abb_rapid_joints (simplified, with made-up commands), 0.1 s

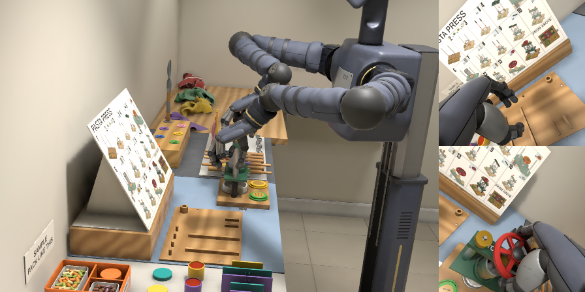R joints 95 30 -100 137 53 -100 117, 405 -78 1011, 3 0 -100, 98 -18 3, 69, tips 12 10 124, 26 105 125, 6 83 125, -10 43 56, -22 42 51. L joints 98 59 -105 129 54 -64 69, 478 185 1003, -1 0 -100, -98 19 1, 35, tips 15 -22 124, 24 -72 126, 7 -72 125, -10 -41 66, -22 -39 59. Torso joints 726. Base. Camera 717 1595 1521, -14 -94 -31, -99 13 6
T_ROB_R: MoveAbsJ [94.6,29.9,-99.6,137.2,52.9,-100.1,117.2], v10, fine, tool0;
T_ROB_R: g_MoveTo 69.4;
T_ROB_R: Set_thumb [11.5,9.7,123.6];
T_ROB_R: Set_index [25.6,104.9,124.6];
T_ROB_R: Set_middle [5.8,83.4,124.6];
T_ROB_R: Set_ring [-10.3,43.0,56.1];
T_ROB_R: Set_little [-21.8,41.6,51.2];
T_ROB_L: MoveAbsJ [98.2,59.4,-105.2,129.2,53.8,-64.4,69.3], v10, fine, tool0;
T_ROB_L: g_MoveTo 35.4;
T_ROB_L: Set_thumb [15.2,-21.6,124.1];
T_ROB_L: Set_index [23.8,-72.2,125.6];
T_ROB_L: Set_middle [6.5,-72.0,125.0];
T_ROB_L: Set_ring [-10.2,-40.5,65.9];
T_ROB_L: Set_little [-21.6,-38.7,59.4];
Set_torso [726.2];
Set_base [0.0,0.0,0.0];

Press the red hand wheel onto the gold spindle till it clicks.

T_ROB_R: MoveAbsJ [94.7,30.0,-98.9,136.7,54.5,-99.9,116.6], v30, fine, tool0;
T_ROB_R: g_MoveTo 68.1;
T_ROB_R: Set_thumb [11.5,8.7,123.6];
T_ROB_R: Set_index [25.7,103.9,124.6];
T_ROB_R: Set_middle [5.8,85.4,124.6];
T_ROB_R: Set_ring [-10.7,42.5,55.6];
T_ROB_R: Set_little [-22.0,41.5,51.7];
T_ROB_L: MoveAbsJ [98.2,59.5,-105.2,129.3,53.7,-64.3,69.4], v10, fine, tool0;
T_ROB_L: Set_thumb [15.4,-21.3,123.6];
T_ROB_L: Set_index [23.2,-71.6,125.2];
T_ROB_L: Set_ring [-10.5,-40.7,65.4];
T_ROB_L: Set_little [-21.3,-38.6,59.5];
